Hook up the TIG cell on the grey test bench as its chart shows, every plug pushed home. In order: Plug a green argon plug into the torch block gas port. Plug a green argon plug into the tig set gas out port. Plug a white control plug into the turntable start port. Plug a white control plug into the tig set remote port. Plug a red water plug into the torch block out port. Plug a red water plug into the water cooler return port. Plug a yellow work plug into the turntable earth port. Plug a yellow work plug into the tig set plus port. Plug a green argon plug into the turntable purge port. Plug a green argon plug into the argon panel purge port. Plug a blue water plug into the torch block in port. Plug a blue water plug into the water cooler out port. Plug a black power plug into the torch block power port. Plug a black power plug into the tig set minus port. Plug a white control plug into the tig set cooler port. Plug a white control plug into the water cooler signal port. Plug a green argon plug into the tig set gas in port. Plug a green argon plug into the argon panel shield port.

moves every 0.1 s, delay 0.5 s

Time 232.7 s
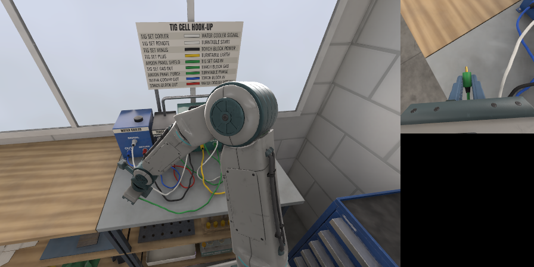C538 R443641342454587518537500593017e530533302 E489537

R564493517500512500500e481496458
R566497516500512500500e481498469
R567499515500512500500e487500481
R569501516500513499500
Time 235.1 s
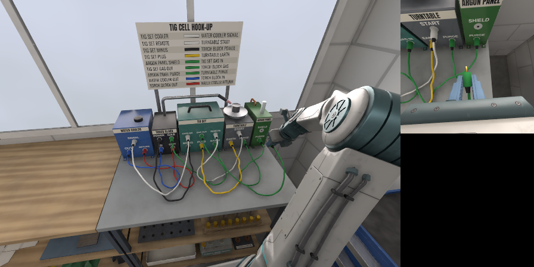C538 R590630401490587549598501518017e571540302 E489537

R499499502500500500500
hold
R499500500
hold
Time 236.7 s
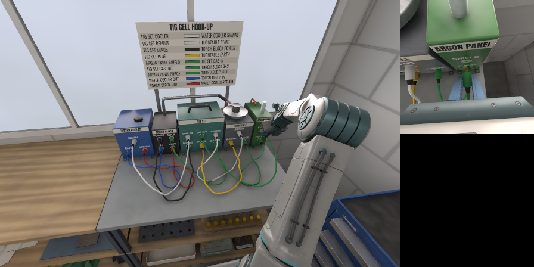C538 R591635425492586550599500515017e573550318 E489537

R500501505
R499500506
R498499507
R498499507
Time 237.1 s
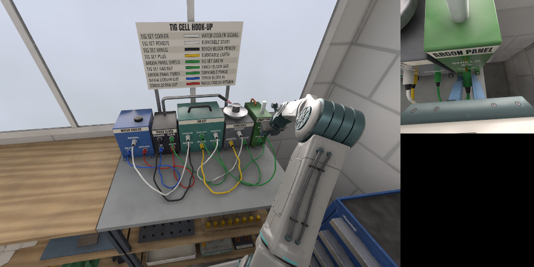C538 R591636427492586550599500515017e573552320 E489537

R498499507
R498499508
R498499509
R497499510
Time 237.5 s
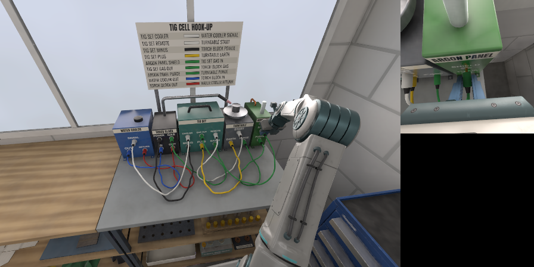C538 R591636429493586550599500515017e572553322 E489537

R497500511
R497500509
R497500510
hold
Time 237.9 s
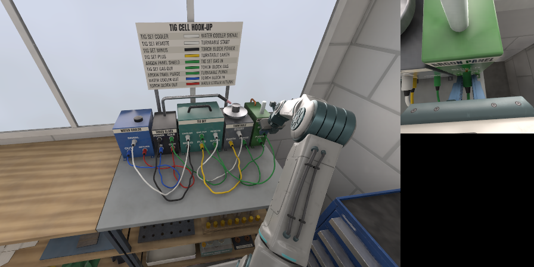C538 R591636430492587549599500515017e572554324 E489537

hold
R498500505503500500523
R499498500503500500532
R499488493
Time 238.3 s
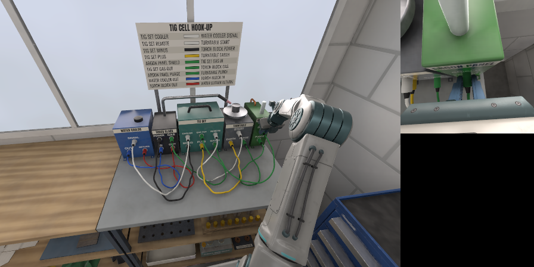C538 R590636431493587548599500515017e572555325 E489537

R501476482501501500516
R496467473
R490468467500500501515
R480474462
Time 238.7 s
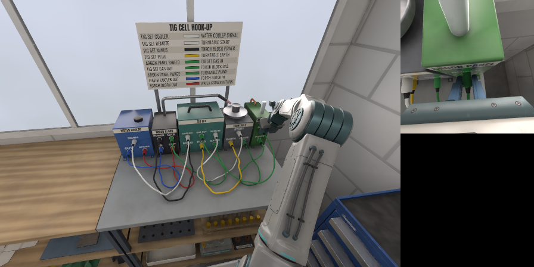C538 R590636431492586550599500515049e572554323 E489537

R471482461
R464489461
R461493461
R460494462499500500500
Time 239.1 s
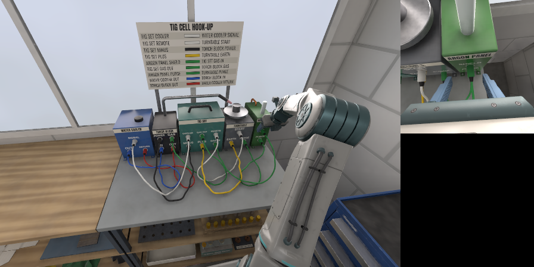C538 R588624420493586551599500514080e569544312 E489537

R461495462
R462495463499499500500
R465495465
R470496471
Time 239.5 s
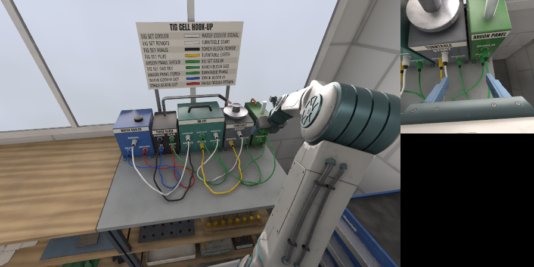C538 R574619404492586551599500514080e558533297 E489537

R477498478499500500500
R488499488
hold
hold
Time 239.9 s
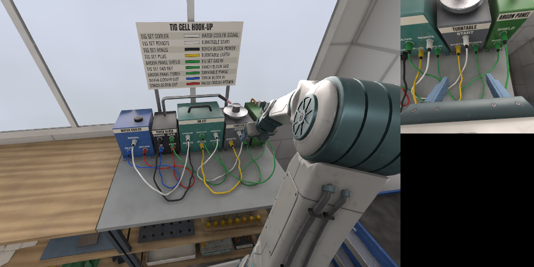C538 R559617388493586550599500515080e546527282 E489537

hold
hold
hold
hold
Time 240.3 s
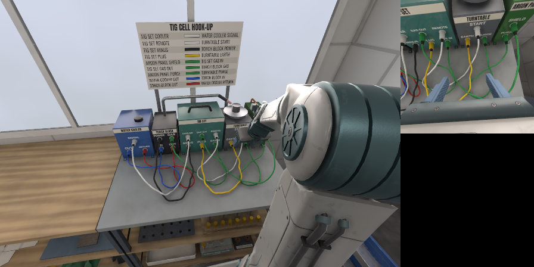C538 R552616382493586550599500515080e541526276 E489537

hold
hold
hold
hold
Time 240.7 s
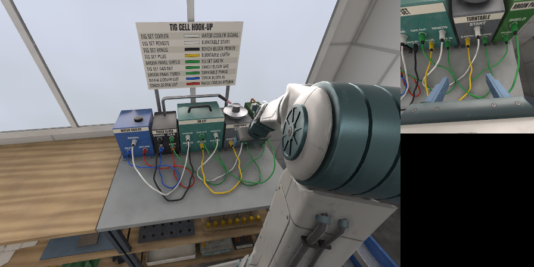C538 R553616382493587550599500515080e541526276 E489537

hold
hold
hold
hold
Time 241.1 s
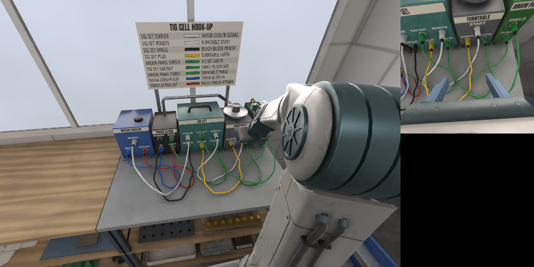C538 R553616382493587550599500515080e541526276 E489537

done
